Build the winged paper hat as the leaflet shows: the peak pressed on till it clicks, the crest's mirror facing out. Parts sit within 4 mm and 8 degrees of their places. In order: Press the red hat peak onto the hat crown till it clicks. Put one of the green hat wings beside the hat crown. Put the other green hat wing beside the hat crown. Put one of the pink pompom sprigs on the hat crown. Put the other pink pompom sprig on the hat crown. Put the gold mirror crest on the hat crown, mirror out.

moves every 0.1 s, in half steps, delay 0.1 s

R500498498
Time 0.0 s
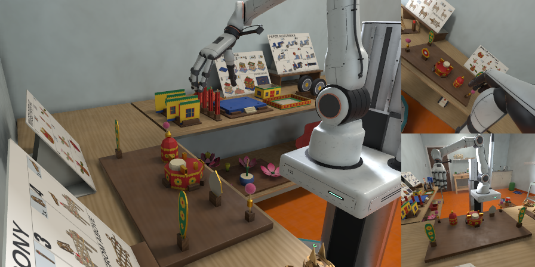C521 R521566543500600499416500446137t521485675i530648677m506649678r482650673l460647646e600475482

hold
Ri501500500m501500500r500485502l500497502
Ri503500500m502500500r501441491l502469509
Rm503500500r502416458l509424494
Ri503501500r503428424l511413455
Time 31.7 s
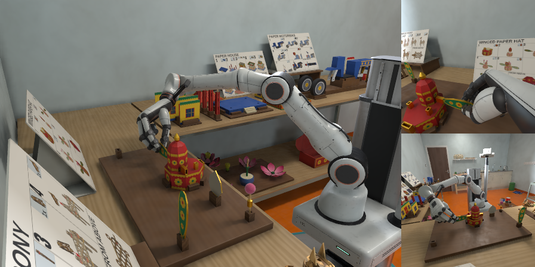C521 R469610498523577440414487451000t521555676i534576678m508574678r486561579l469559572e572561509

R502496498t500499500i500502500m500502500
R500492500t500498500i500503500m500503500
R498484504t500498500i500503500m500503500
R495470509t500491500i500509500m500511500r500498505l501498504
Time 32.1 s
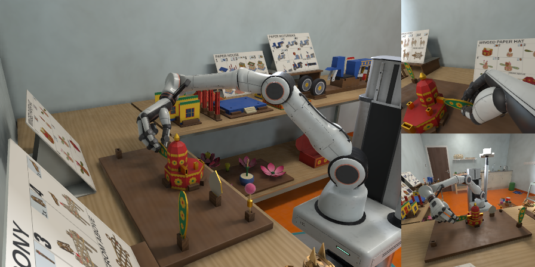C521 R468609498523576440414487451004t521553676i534578678m508577678r486561579l469559572e572562510

R493456509t500487500i500514500m500516500l500498504
R497440494i500513500m501514500r500498510l501497508
R504428478502500502500m501508500r500499507l500499505
R512420453
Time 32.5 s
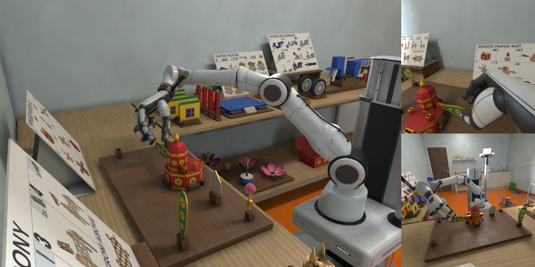C521 R467599498523577440414487451031t521541677i534592677m509592678r486558587l469556578e571562509

R518418434502502502500r500500503l501500502
R524426417r500500503l501500502
R529442407502502500500t500499500l501500502
R532462394502502500500r500499502l500500503
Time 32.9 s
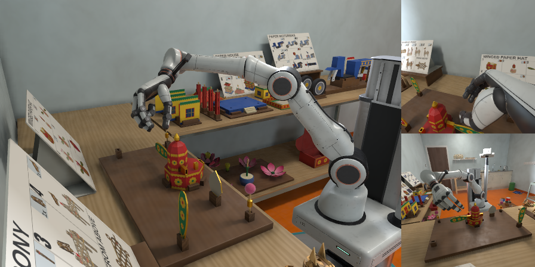C521 R471583483522578441414487451033t521539676i534594678m509594678r486558592l470556582e579552500

R534476390502502502500r500499502
R535488384
R535494384502500502500l501499501
R535498382502502502500
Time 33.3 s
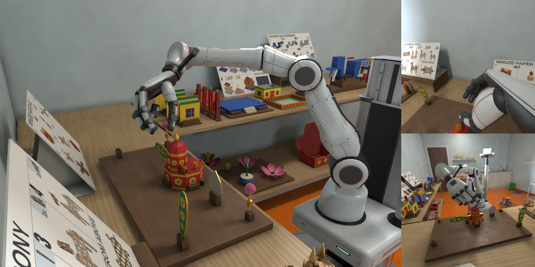C521 R478579455521579442413488452034t521539676i534594678m509594678r486557594l470556584e591543489

R535498380502502502500
R535502384502502502500
R535508384502502502500
R534518388502502504500
